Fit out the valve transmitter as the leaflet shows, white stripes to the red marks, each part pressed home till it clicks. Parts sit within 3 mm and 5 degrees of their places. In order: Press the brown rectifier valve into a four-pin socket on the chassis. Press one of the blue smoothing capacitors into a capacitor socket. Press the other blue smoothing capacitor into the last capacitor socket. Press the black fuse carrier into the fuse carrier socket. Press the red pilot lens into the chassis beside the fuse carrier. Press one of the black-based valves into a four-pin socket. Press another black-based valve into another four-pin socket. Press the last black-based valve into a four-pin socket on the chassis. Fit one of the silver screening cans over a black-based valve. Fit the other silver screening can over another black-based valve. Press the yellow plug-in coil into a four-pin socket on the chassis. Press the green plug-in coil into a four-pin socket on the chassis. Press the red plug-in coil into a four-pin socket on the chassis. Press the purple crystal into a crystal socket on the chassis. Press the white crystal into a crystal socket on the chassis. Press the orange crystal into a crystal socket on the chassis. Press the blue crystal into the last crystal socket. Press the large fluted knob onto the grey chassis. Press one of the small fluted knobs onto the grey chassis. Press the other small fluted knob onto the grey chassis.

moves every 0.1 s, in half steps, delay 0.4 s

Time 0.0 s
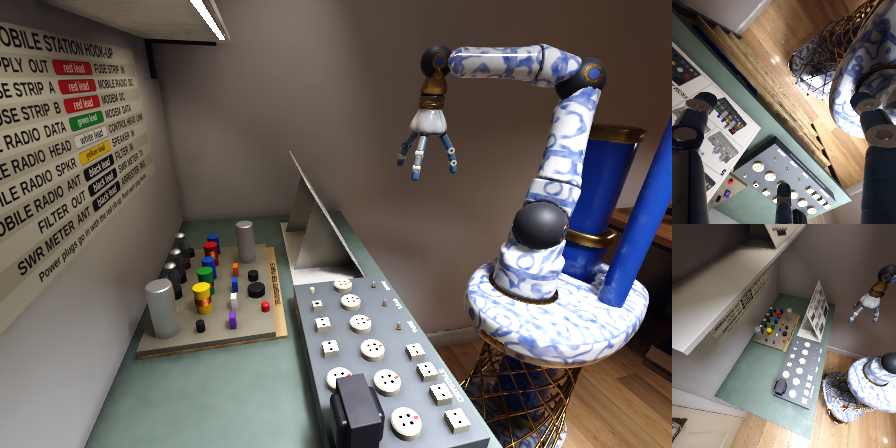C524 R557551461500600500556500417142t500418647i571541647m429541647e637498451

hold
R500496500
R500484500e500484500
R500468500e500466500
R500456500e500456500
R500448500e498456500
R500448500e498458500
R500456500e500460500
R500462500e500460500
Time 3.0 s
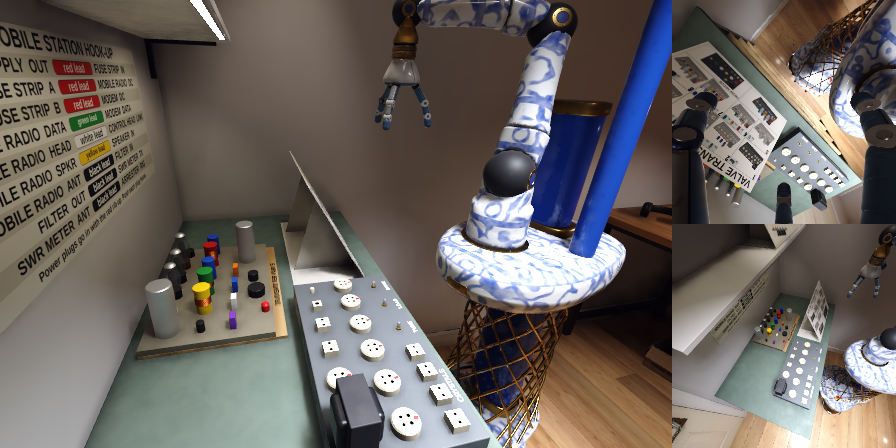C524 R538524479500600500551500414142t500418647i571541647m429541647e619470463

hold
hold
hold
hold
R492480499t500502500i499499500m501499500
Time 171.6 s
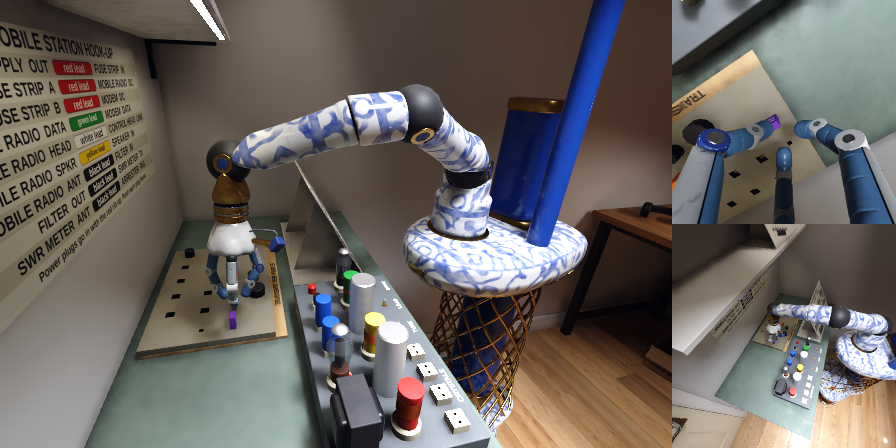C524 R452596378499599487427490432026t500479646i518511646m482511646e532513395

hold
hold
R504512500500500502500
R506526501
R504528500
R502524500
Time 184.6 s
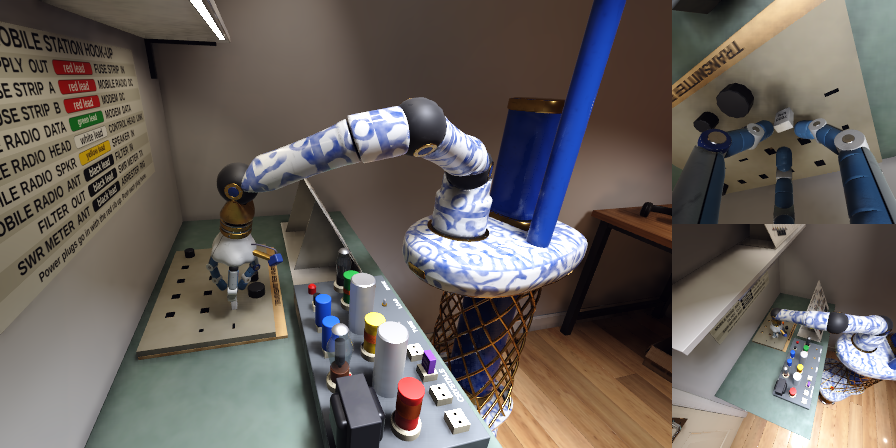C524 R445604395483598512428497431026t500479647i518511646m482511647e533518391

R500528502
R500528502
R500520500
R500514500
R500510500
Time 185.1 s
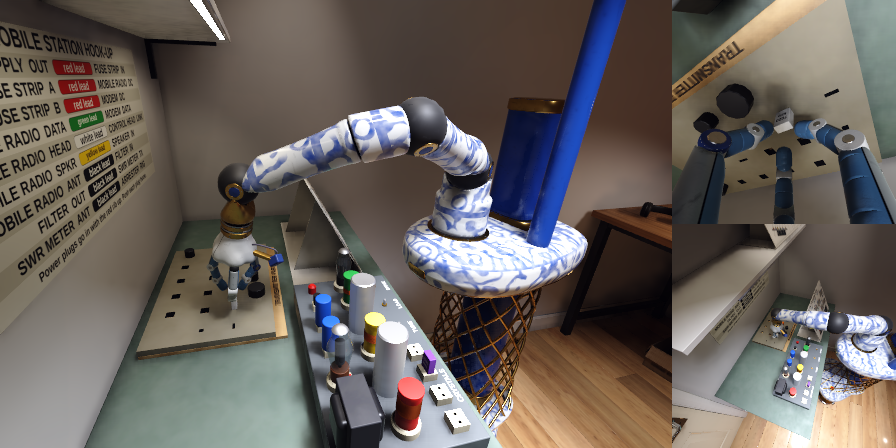C524 R446605395483598512428496431026t500479647i518511646m482511647e533518391

hold
hold
hold
Rt500505500i496498500m505497500
hold
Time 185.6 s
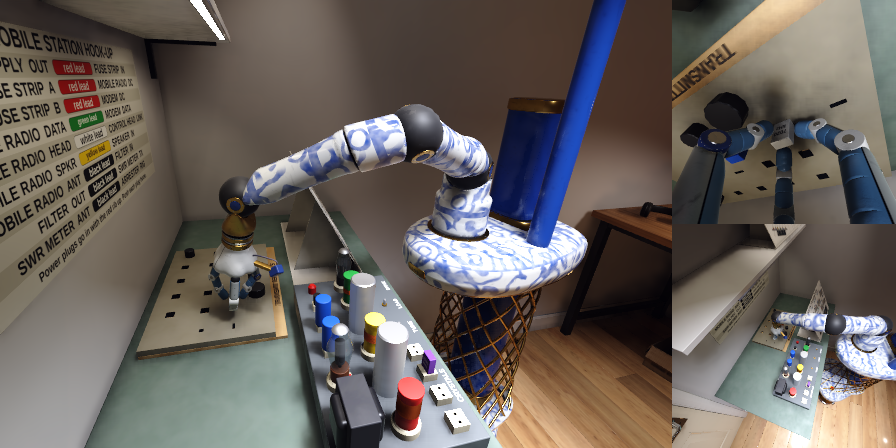C524 R446611395483598512428496431026t500479647i518511646m482511647e532521391

Rt500506500i496498500
Rt500506500i496497500m505497500
Rt500505500i496497500m505497500
Rt500501500i498499500m503498500
Rt500508496i490494495m510494494
Rt500516491i481489487m520488486
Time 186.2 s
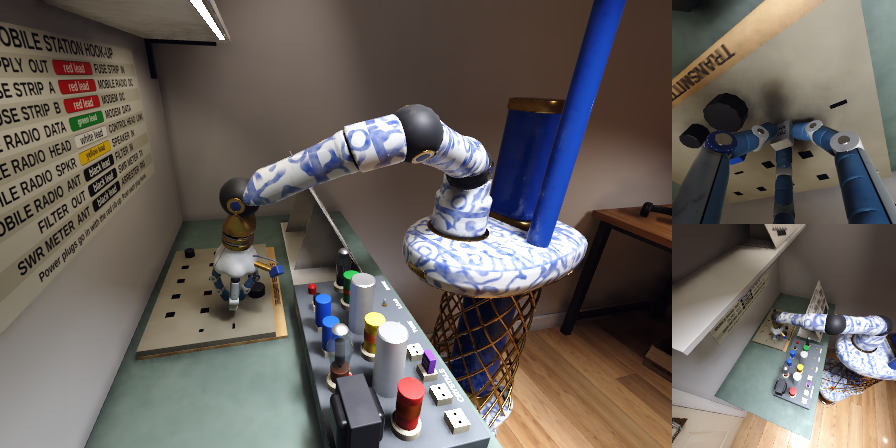C524 R446611395483598512428496431017t500484647i515509647m486508647e532521391

Rt500522486i474485480m526485479
Rt500521487i475486482m525485481
R500488500t500520488i477487483m524485482e506498497
R500466500e508488499
R506440497e516472500
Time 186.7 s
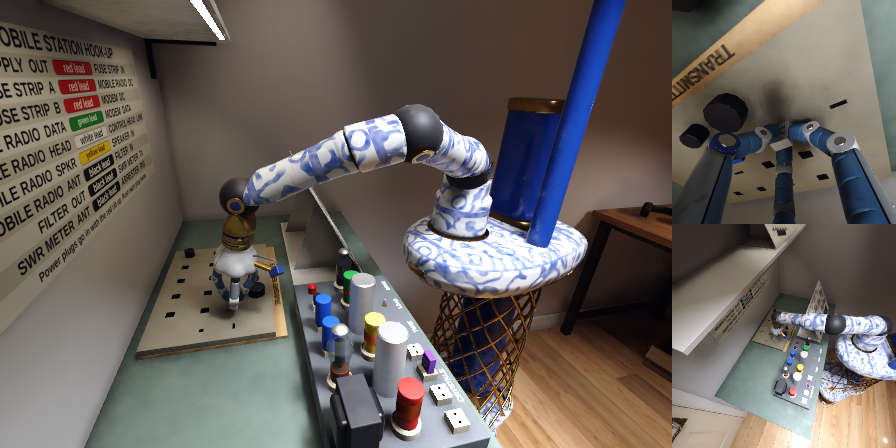C524 R446611395483598512428496431010t500487646i512507646m489507646e532521391

R515422490
R531416479
R550418468500500498500
R565426457
R577436449e573462482
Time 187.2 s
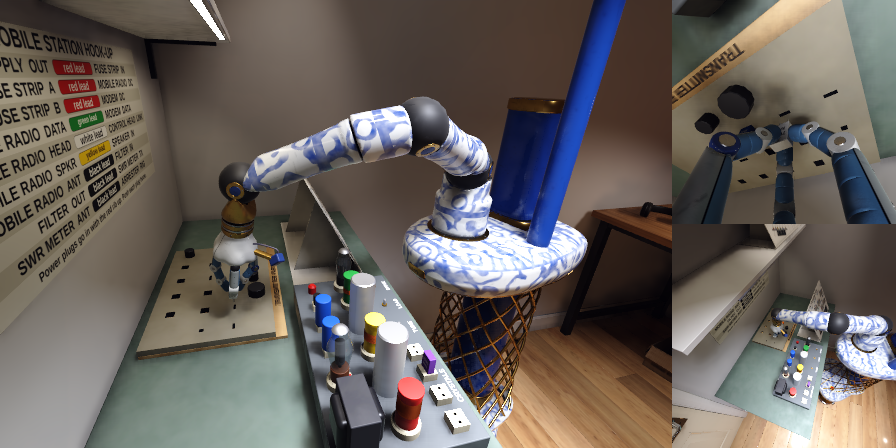C524 R447602395483598512428496430009t500488646i512507645m490507646e534518391

R583450445502500496500
R587460442
R589466442502500496500
R592472440i477487484m523484482
R592476438500500496500e571486492
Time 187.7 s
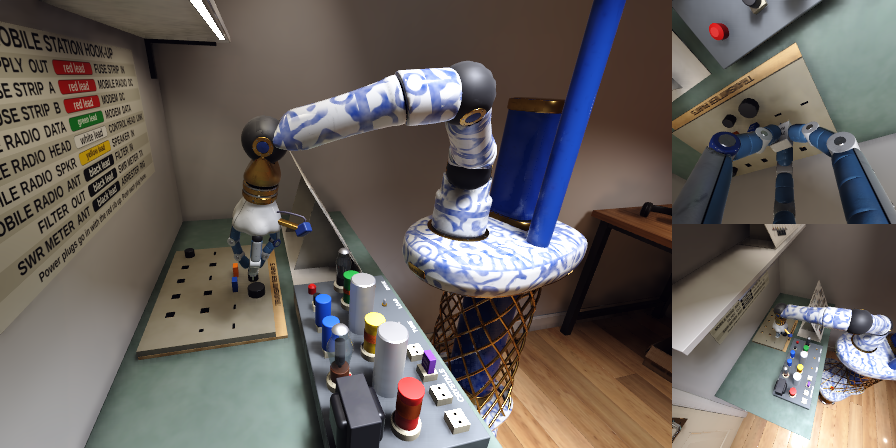C524 R463582384483598512428496430009t500488646i512507645m490507646e549504389

R594480439500500496500e569492492
R594484439e565494496
R594486439502500496500e561496499
R594486439e557498499
R594486439500500496500e554498500
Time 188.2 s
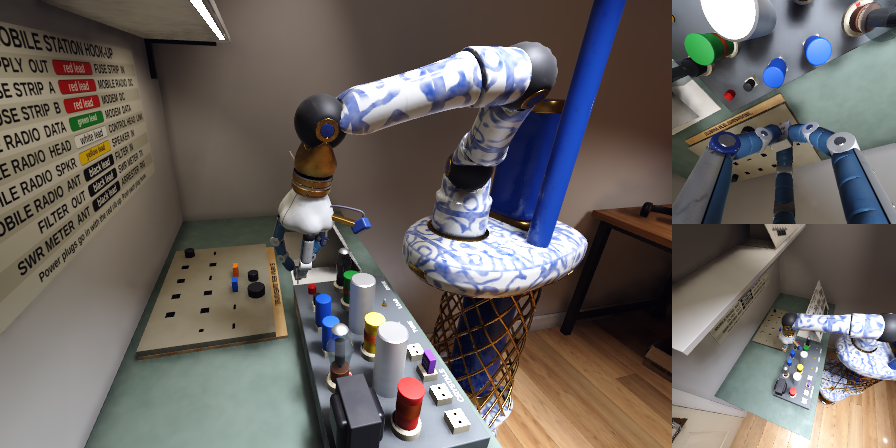C524 R490573367486598513428499430009t500488646i512507645m490507646e574497386

R592488438500500496500e548502502
R592490440500500496500e544504501
R594494441500502496500e543510497
R594502439500502496500e539514495
R585522444500500496500m523483482e535520492
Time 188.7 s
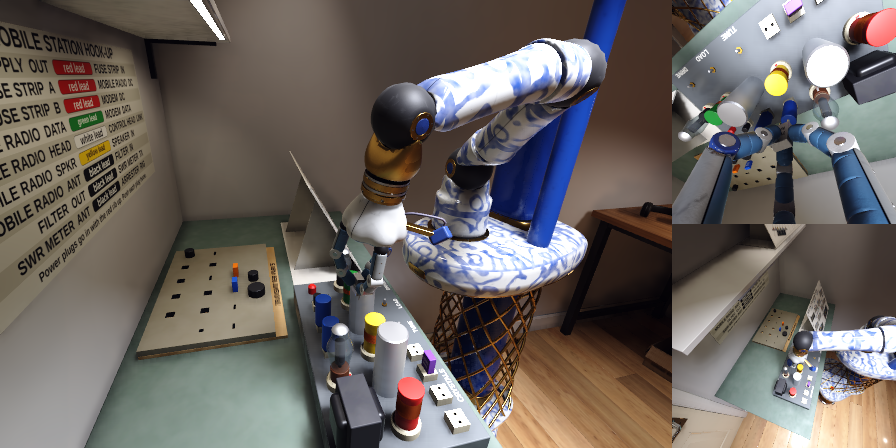C524 R513570352487598514428501430009t500488646i512507645m490507646e587496386

R574546450e530528487
R552568466e522534483
R524582485498500498500e514534482
R504578498e506528483
R498560502e502522486
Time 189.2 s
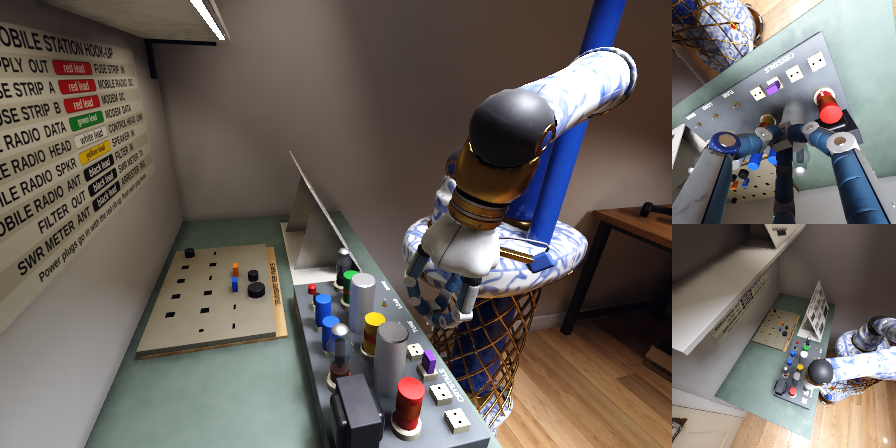C524 R539574336490598516428503431009t500487646i511507645m490506646e600501385

R498536502
R500516502
hold
hold
hold
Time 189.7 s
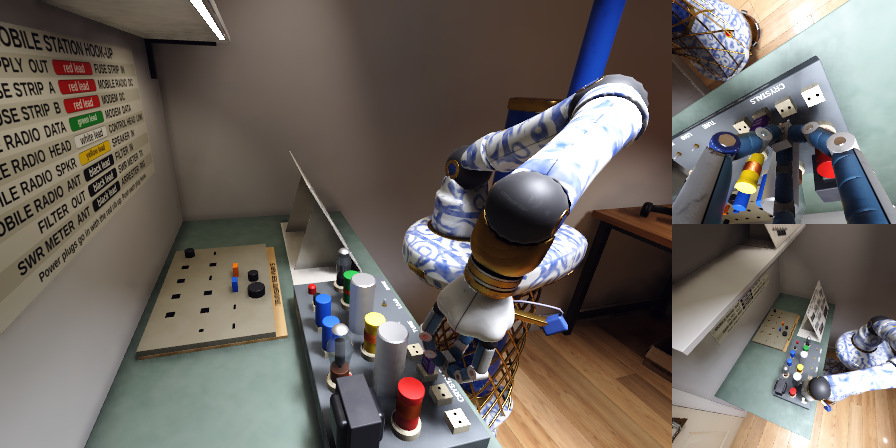C524 R542591334491598515428504431009t500487646i511507645m490506646e602508381

R500510500498502502500
R502522500498504504500
R502524502
R500520500m522482481
R500512500
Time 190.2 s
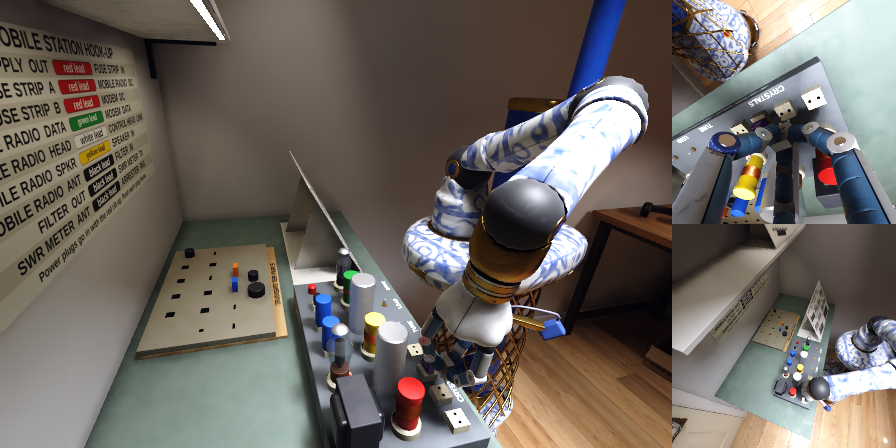C524 R542592334491598515428503431009t500487646i511507645m490506646e603508380

hold
hold
hold
R500502498506500503500
R500504498512500503500
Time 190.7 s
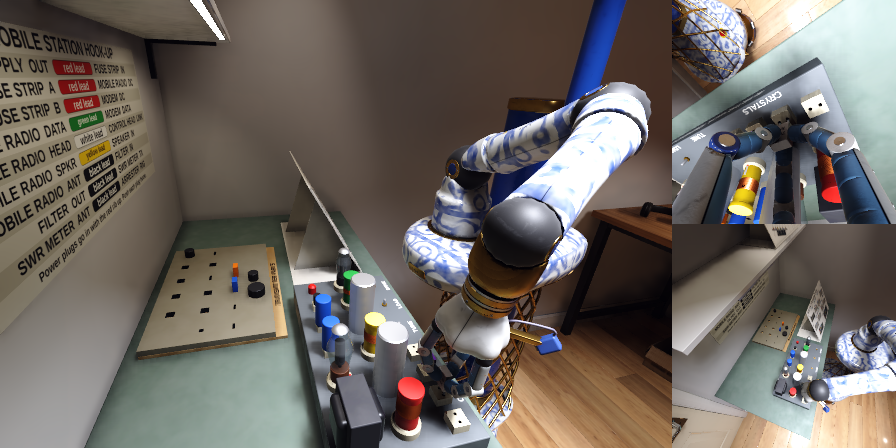C524 R543597334489598514427502432009t500487646i511506645m489506646e604510380

R500506500510500503500
hold
R500502500
Ri478488485
R500504500
R500506500
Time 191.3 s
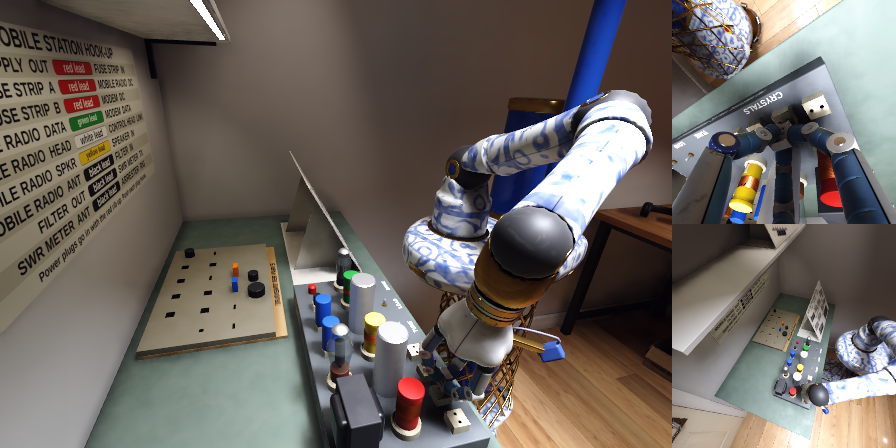C524 R543598334487597520427504432009t500487646i511506645m489506646e603513378

hold
hold
hold
R500508500
R498518500
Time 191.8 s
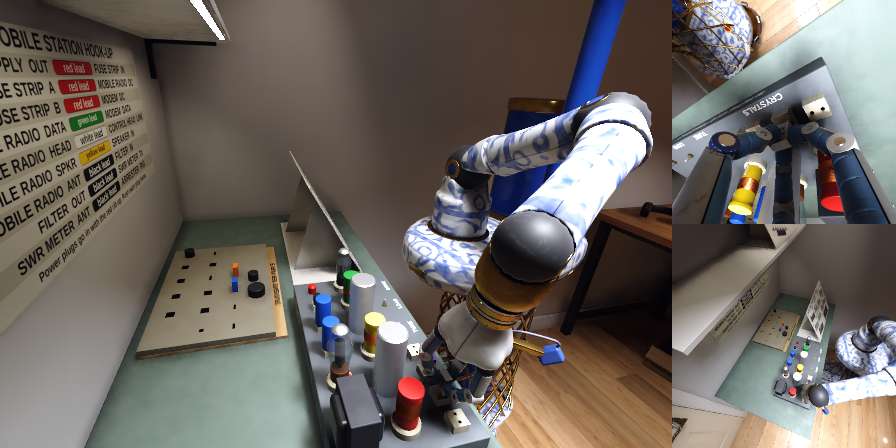C524 R543599334487597520427504432009t500487646i511506645m489506646e603514378

R498520500
R498522500i480488486
R498522500
R500518500i479488485m525487483
R500506500
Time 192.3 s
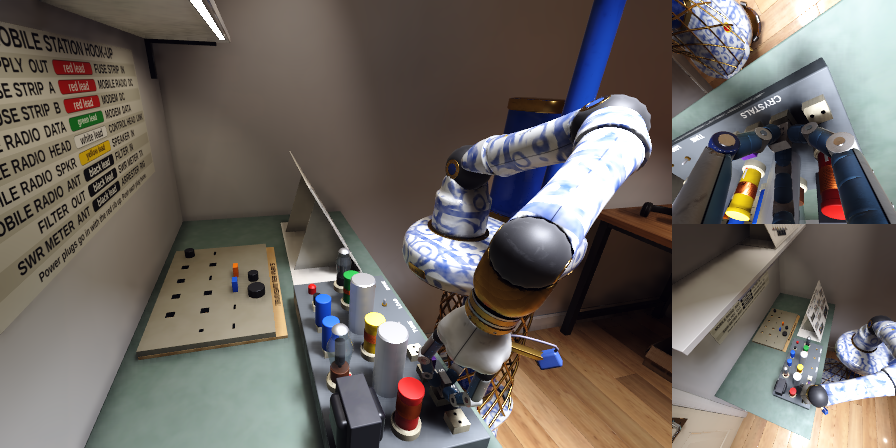C524 R543601334487597520427504432009t500487646i511506645m489505646e603515377

R498494500
R498492500e504502500
hold
hold
hold
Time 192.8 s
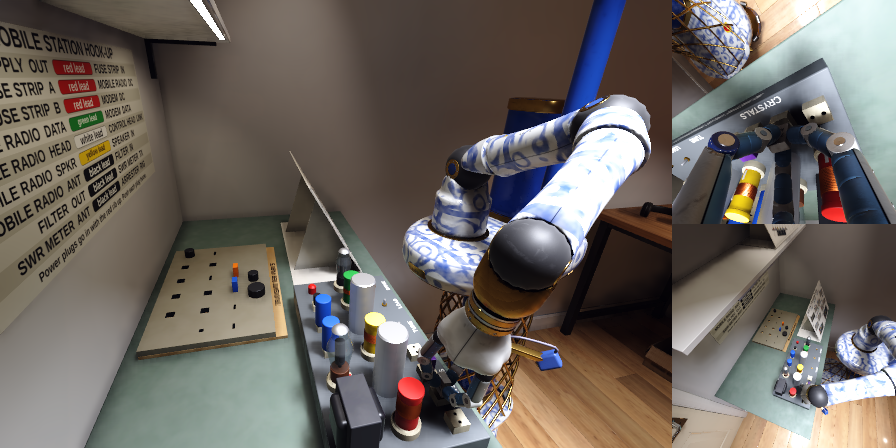C524 R543601334487597520427504432009t500487646i510506644m488505646e603514377

Rt500511495i488493493m513493492
Rt500501500i499500500m501500500
Rt500499500i501500500m499500500
Rt500499500i501501500m499501500
Rt500499499i501501499m498501499
Rt500498499i502501500
Rt500498499i502502500m497501500
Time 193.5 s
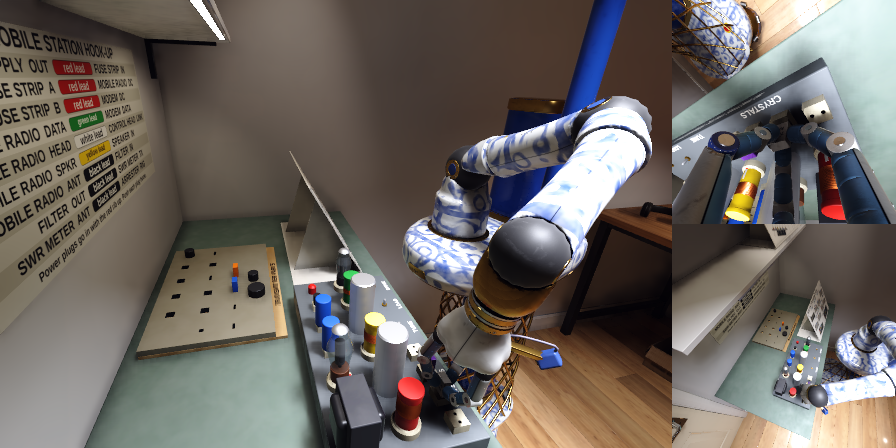C524 R543600334487597520427504432011t500486647i511506645m488506646e604515377

Rt500498499i502501500m498501500
Ri500500499
Rt500499500i502501500m498502500
Rt500499501i503502502m498502501
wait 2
R500478500t500498500i502501500m499501500
R500452500i502501500m499501500
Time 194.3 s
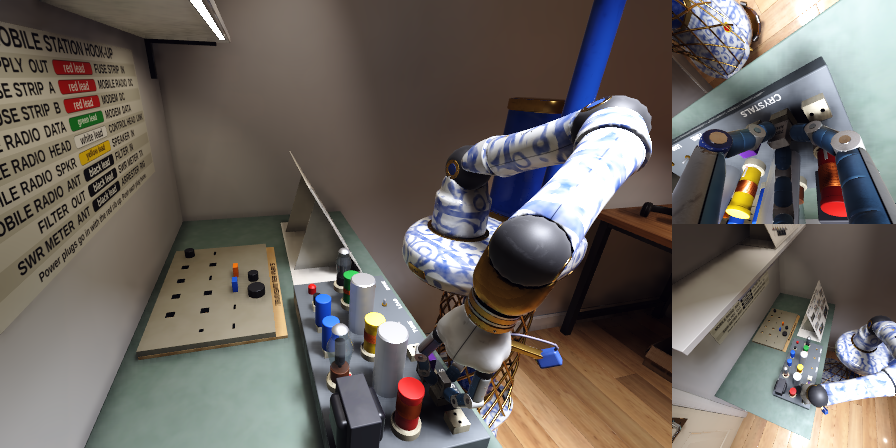C524 R542600334487597520427504432020t500481646i514508644m484508646e604515377

R500428500
R498414504
R484410516e493460521
R464416534498500500500e489456525
R441440553494500499500e483454526
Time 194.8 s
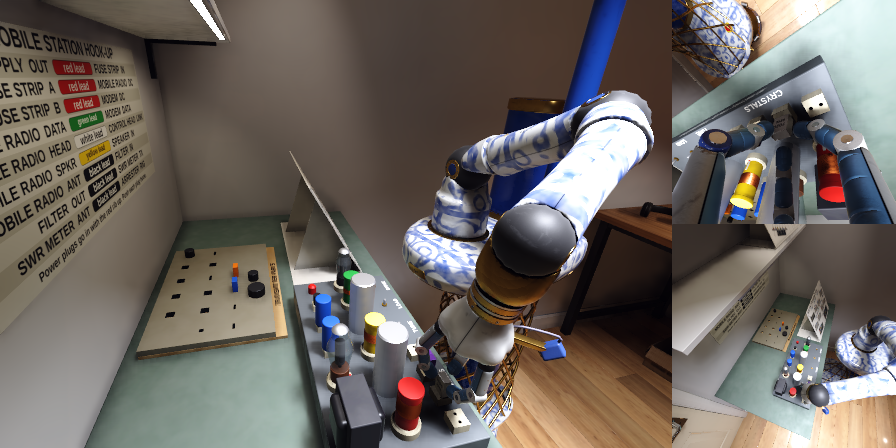C524 R542595334487597520427504432025t500479647i518510646m482510647e603512379

R425466570494500499500
R418484577494500501500
R416494577494500501500
R418500577494500501500e464476514
R418504577494498503500e462480512
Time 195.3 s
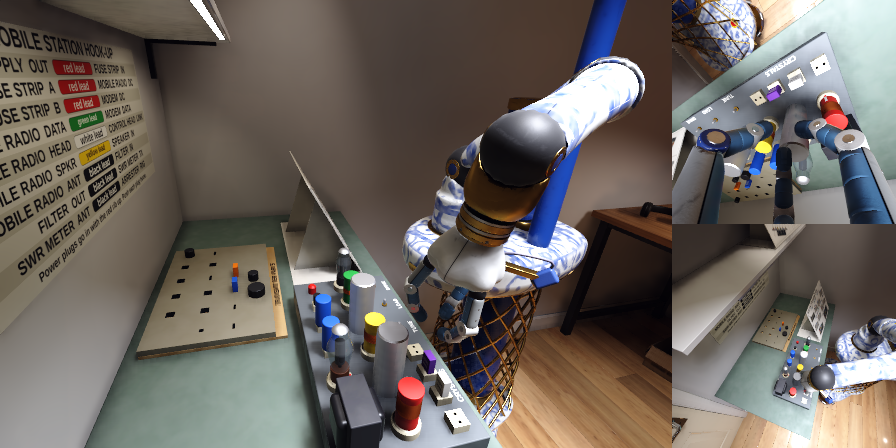C524 R535574340487598517427502432027t500478647i518511646m482510647e601500385

R418506577494498503500e454480515
R418506577494500501500e446482516
R418506577494500501500e442484515
R418504577494500501500e440486515
R418504577494500503500e436490516
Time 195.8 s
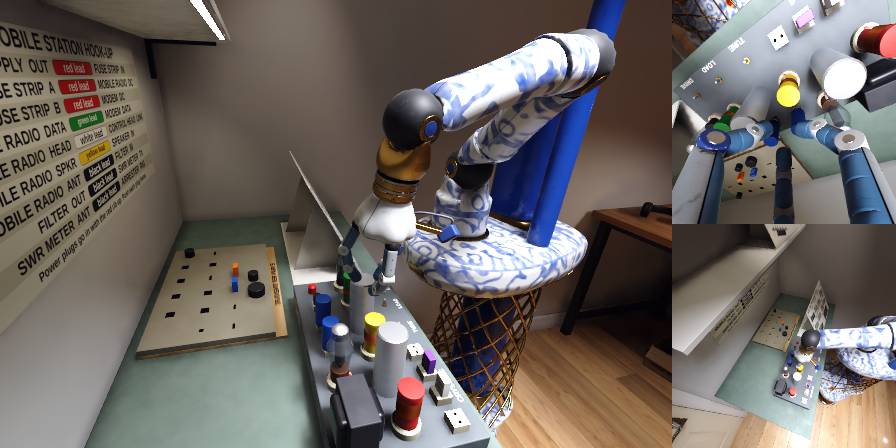C524 R513573360487599510427497431027t500478647i518511646m482510647e591492390

R418506577492500503500e433494518
R418508577492498501500
R418508577494498501500
R418510577494500501500
R419512575492500503500e423514523
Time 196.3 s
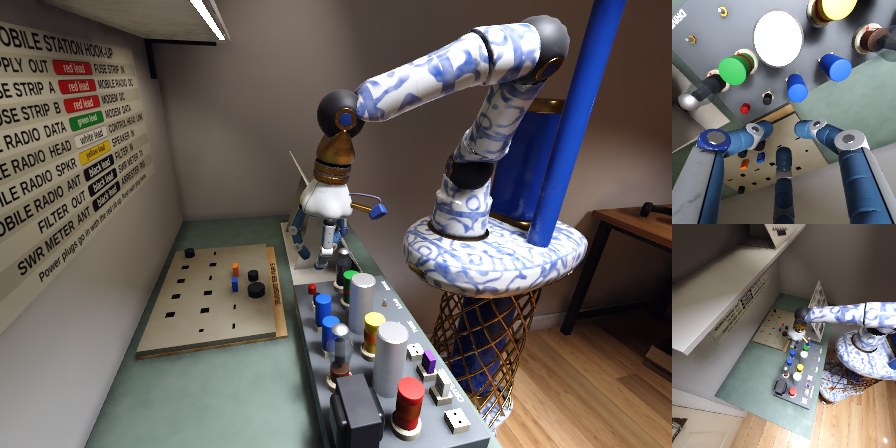C524 R488574383486599502428491431027t500478647i518511646m482510647e570487396

R419518575492500503500
R421522575494500501500
R423530575494500501500
R425538572492498503500e417536534
R428550566492498503500
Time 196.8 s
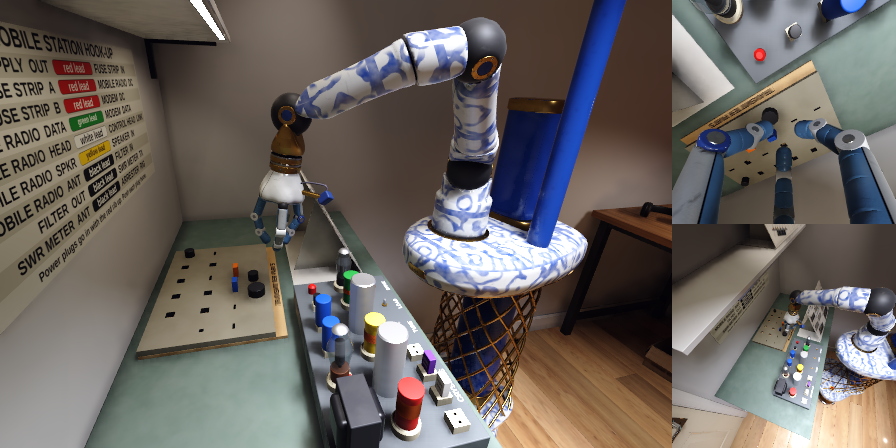C524 R465577403486599494429486431027t500478647i518511646m482510647e548490402

R434560561494500501500
R450570548496500502500
R466574534
R480564518498500502500
R491548507e482528500
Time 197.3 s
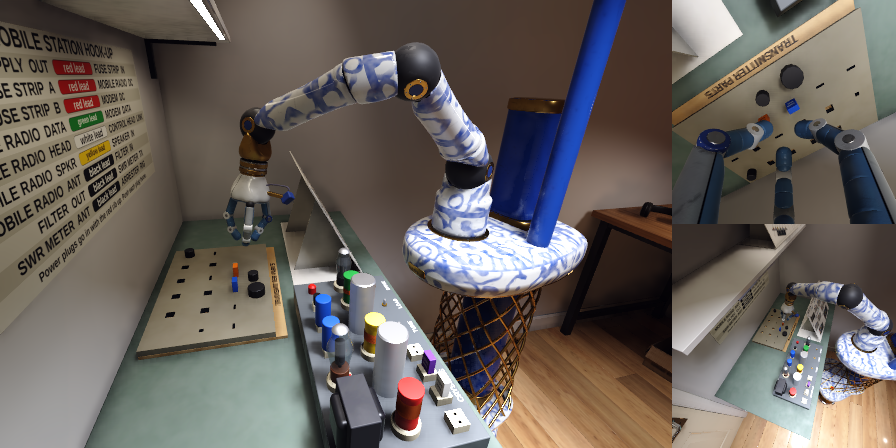C524 R447586420486598488429482432027t500478647i518511646m482510647e530498410

R498526500
hold
hold
hold
R498510496
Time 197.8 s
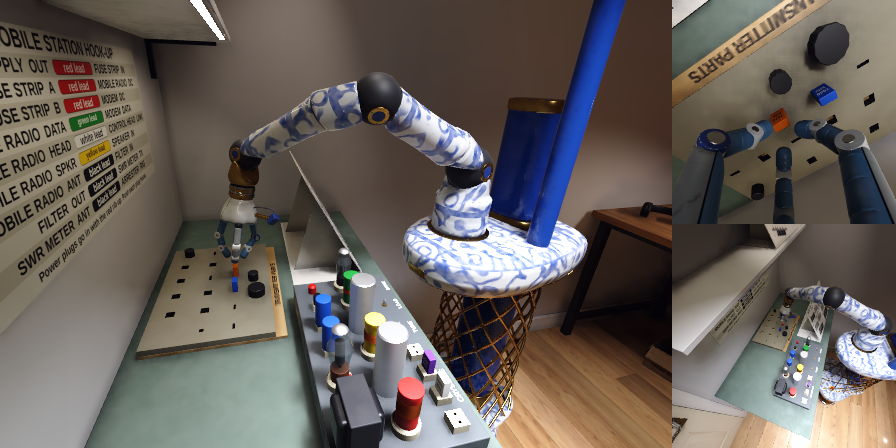C524 R438603428486598486429480432027t500478647i518511646m482510647e518509416

R497522494500498502500
R498528496
R500526500
R500518500
R500510500
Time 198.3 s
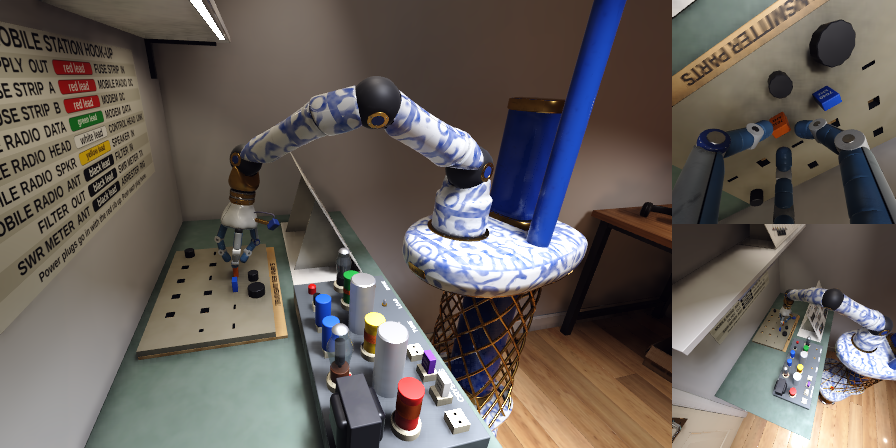C524 R437607427485598485430479432027t500478647i518511646m482510647e517511415

R500504500
hold
hold
Rt500503500i498499500m503499500
Rt500505500i496498500m504498500
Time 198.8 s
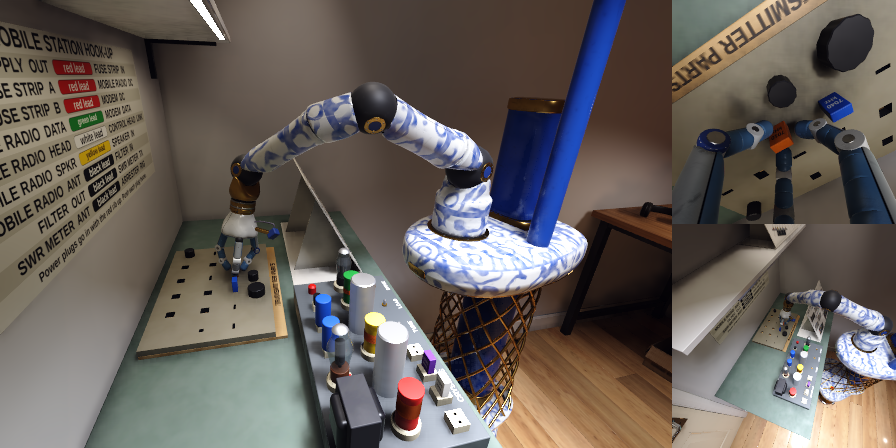C524 R437611427485598485430479432027t500478647i518511646m482510647e516513415

Rt500505500m504498500
Rt500505500i496498500m504497500
Rt500505500i496498500m504497500
Rt500505500i496498500m504497500
Rt500500499i496497500m501500500
Rt500502499i499499499m503498499
Rt500510495i489494494m512493493
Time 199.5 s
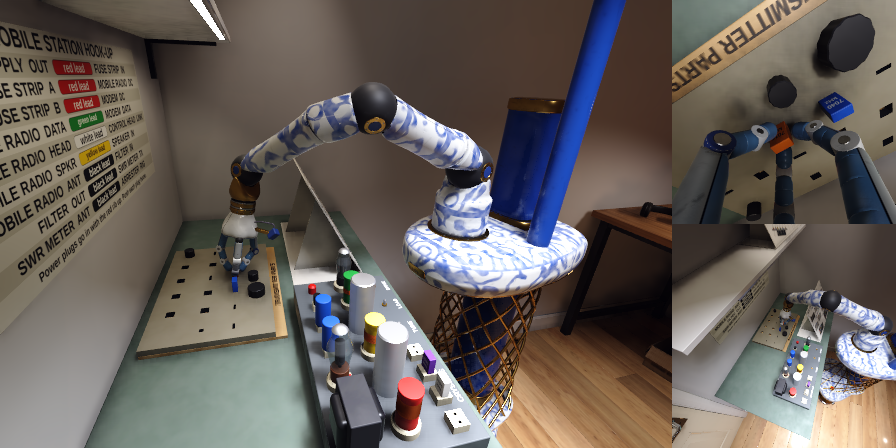C524 R437611427485598485430479432017t500484647i515509646m486508647e516513415

Rt500518491i481489487m522487486
R500496500t500519490i479488485m523486483
R500478500i480488486m522486484
R502454496i481489487
R516436482i480488486m523486483
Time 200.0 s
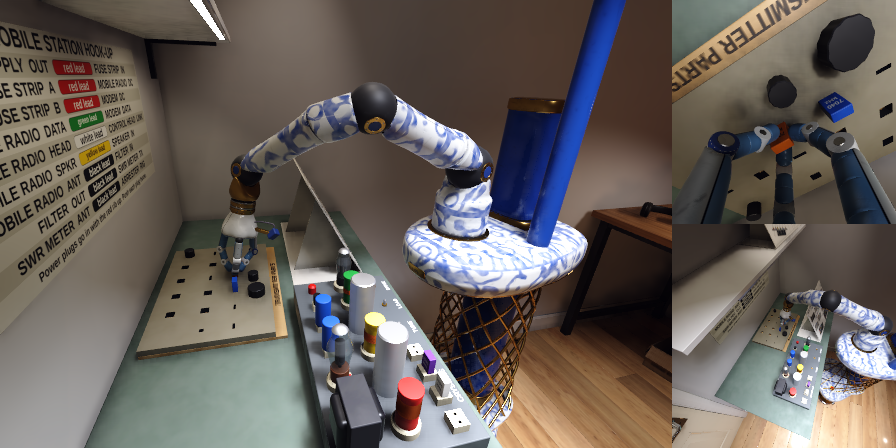C524 R437611427485598485430479432011t500487646i511507646m488507647e516513415

R532430468500500498500t500519489i479488485m523485482e545456475
R550434450502500498500t500520488i478487484m524484481
R566444435
R575454428502500496500i478488484m524484482
R577462425e577462463
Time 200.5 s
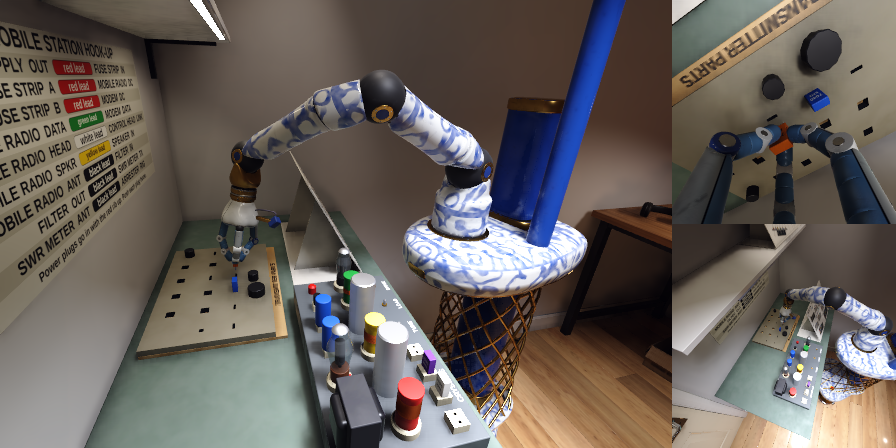C524 R440601425484598485430479432009t500487646i510506645m489507646e519508415

R578470423502500496500
R578474421
R580474421502500496500
R580476423e575478477
R578476421502500496500e575484479
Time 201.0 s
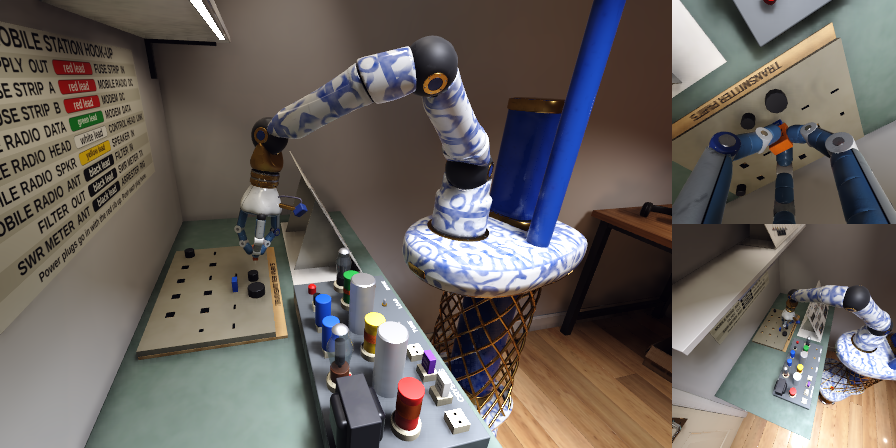C524 R458587407486598487430481431008t500488646i510506645m489507646e538494405

R578476421502500496500i478488485m523483482e572486484
R578474423502500496500e570488490
R580476423e567490492
R580476421502500496500e565494494
R578476423e559498495
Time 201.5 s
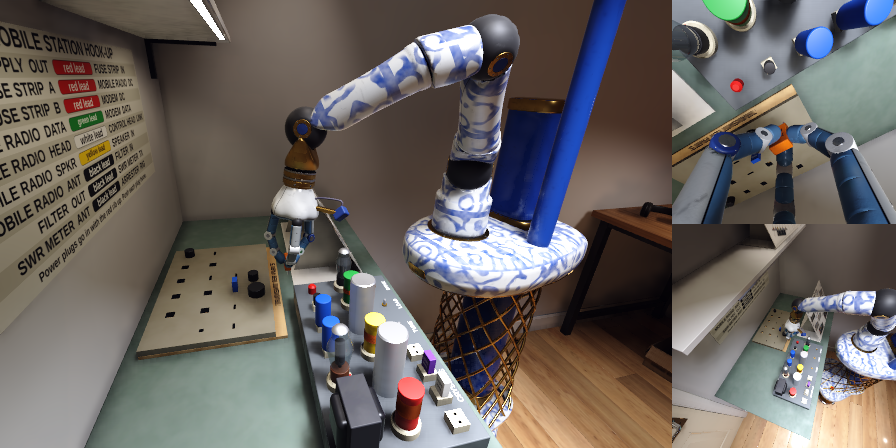C524 R480581386487599489429484431008t500488646i510506645m489507646e559487399

R576476422e555500494
R578476421500500496500e553504494
R578474423e547506494
R578476423502500496500e545510493
R578476423e541512491
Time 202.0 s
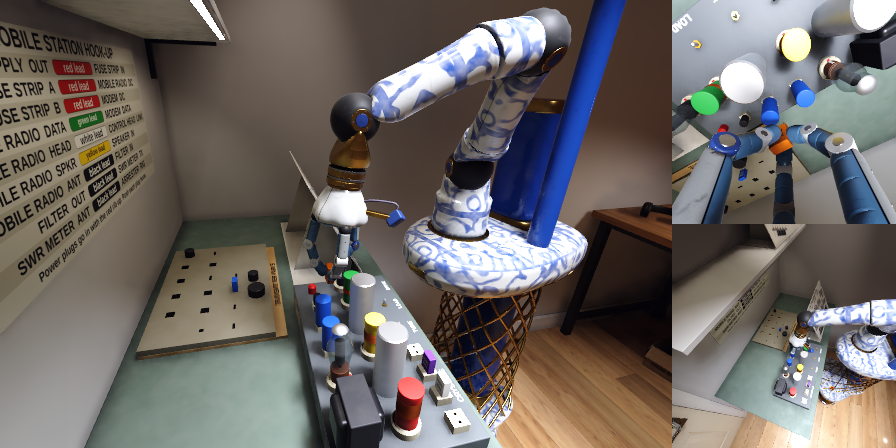C524 R501574366489599492429486431008t500487646i510506645m489506646e578485397

R578480423e538516488
R580484423500500496500t500521488m523482482e532518486
R580492421e526524481
R578508423500500496500e525530475
R571530430
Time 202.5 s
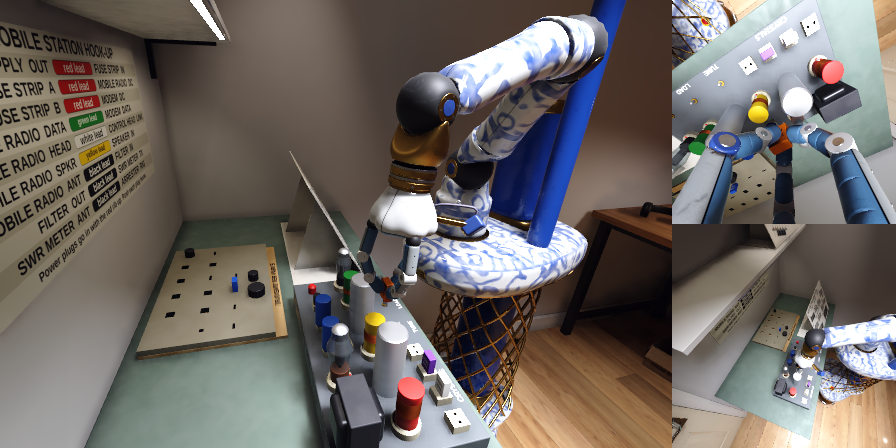C524 R523567345491599494428489431008t500487646i510506645m489506646e591487395

R548564453500500498500
R523592477
R505598495
R500590502i479489486m523482481e505536476
R500570502e506530481
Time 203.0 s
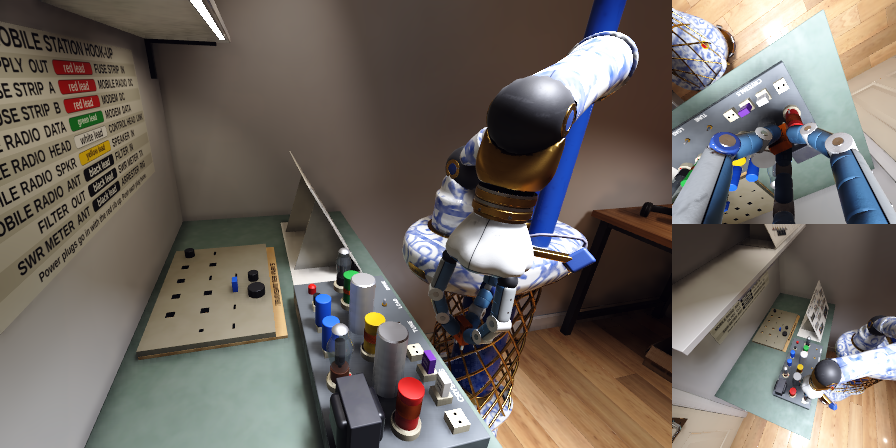C524 R543570325493600496428492431008t500487646i510506645m489506646e599494390

R498550502
R498526502
R500508502500500500500
hold
hold
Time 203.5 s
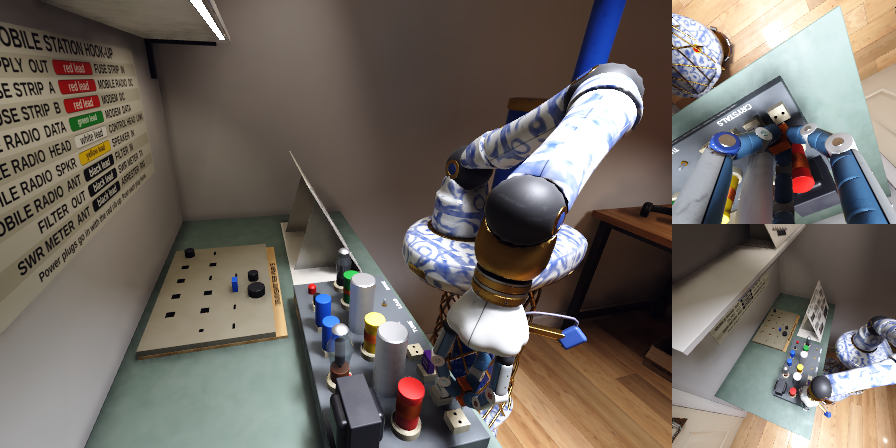C524 R545593323493600496428492431008t500487646i509506645m489506646e601504383

R502506498504494502500
R505512495508488503500
R505510495506490501500t499521487i480488486
hold
hold
hold
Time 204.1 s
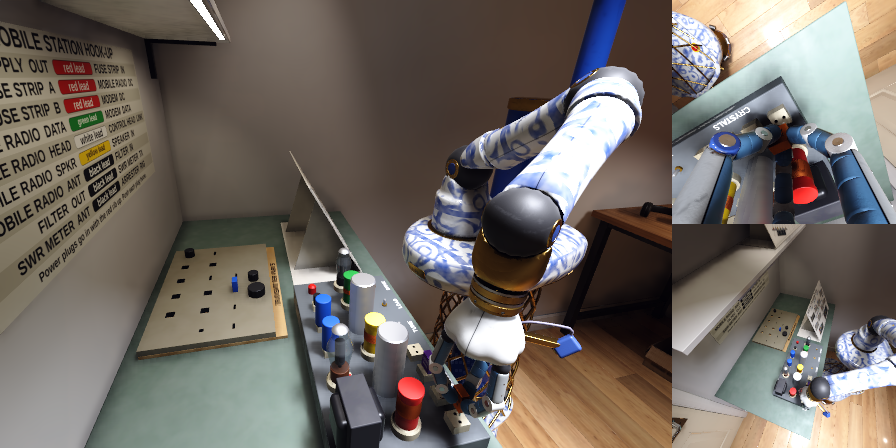C524 R545596324493600497429493430008t500487646i509506645m489506646e601505382

R500502502502502502500
R498504502502504502500
R498504502
R498504502500502500500
R500502500t499522487i481488487m523481481
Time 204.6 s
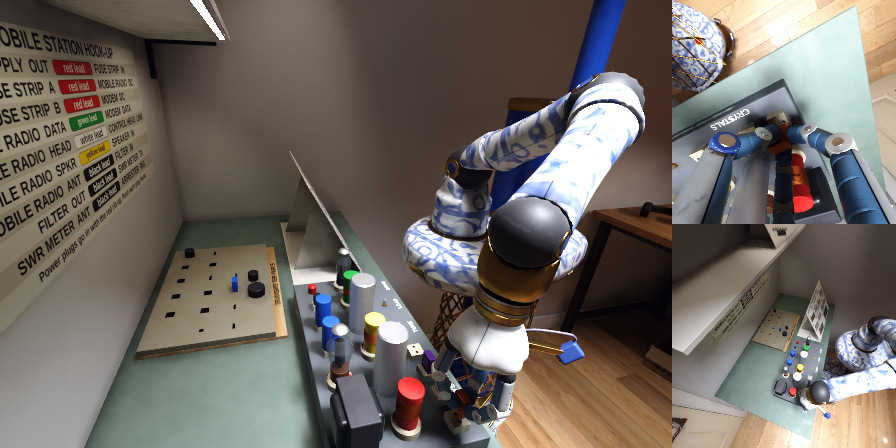C524 R546597323493600499432494426008t500487646i510506645m489506646e601507381

R500502498
R500504500
R500506502
hold
hold
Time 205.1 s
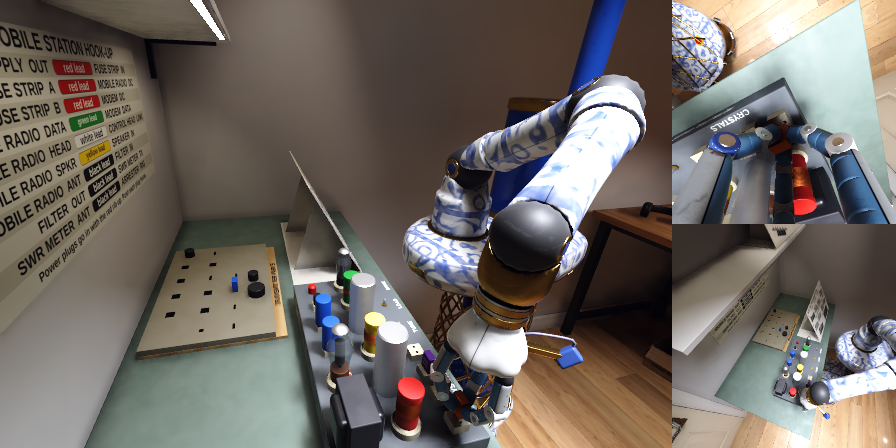C524 R545598323492600500431494428008t500487646i510506645m489506646e601508380

hold
R500508500
R500518500
R500520500
R500522502t499521487i482489488
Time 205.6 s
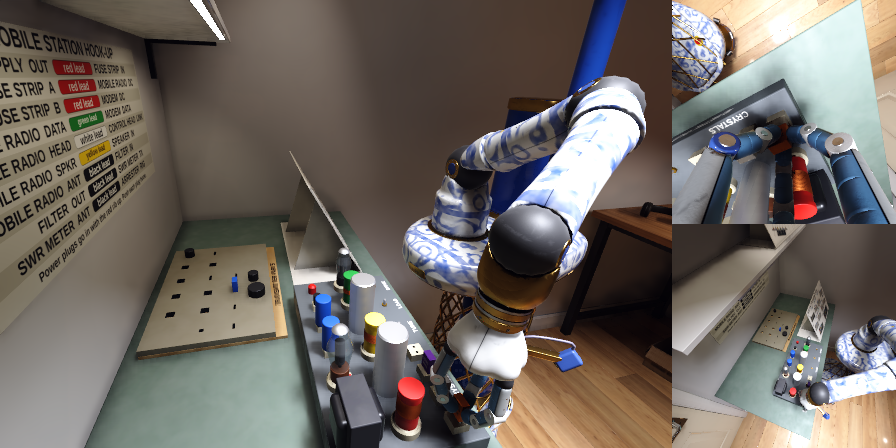C524 R545599323492600500431494428008t500487646i510506645m489506646e601508380

hold
Rt500520488i478487484m525486482
R500506500
R500494500
R498494500
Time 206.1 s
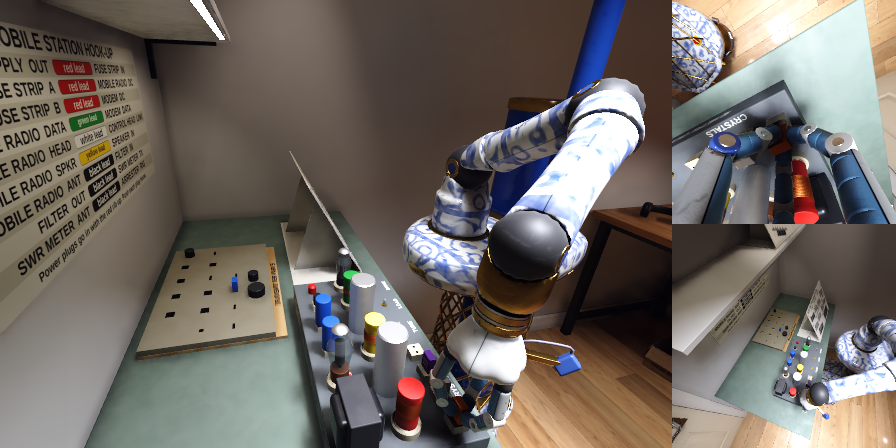C524 R546601323491600499431494428008t500488646i509506644m489506646e601509379

R498494500
hold
hold
Rt500511495i488493493m514492492
Rt500501500i499500500m501500500
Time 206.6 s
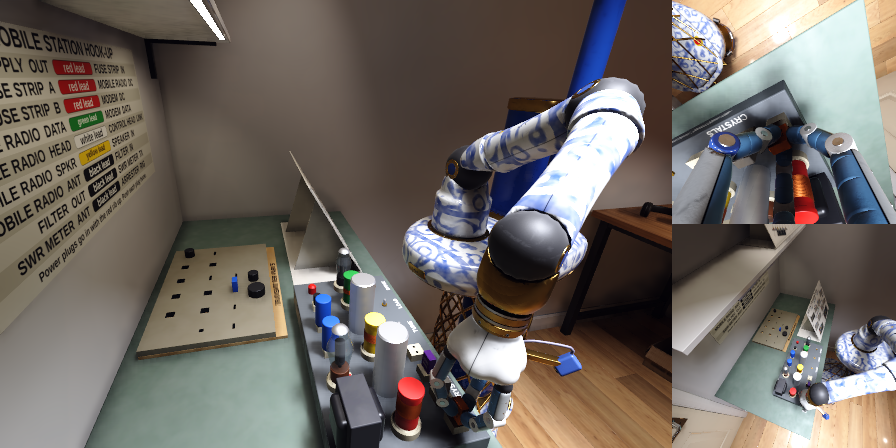C524 R546601323492600500431494428008t500487646i509506645m489506646e601509380

Rt500499500i501501500m499501500
Rt500499499
Rt500499499i501501499m499501499
Rt500499499i502501500m498501500
Rt500496499i505503500m495502500
Rt500495499i505503501
Rt500496500m497502500
Rt500499501
